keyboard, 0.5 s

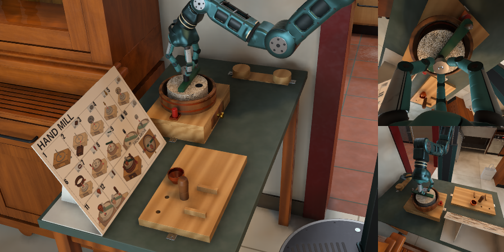R -57 794 1472, 0 100 0, 96 0 -27, 32, tips 0 -24 153, 21 12 152, -21 12 153. Base. Camera 1785, -3 57 82, 100 6 0

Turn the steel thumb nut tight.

> q56 z6 thumb 0 -4 0 index 3 1 0 middle -2 1 0
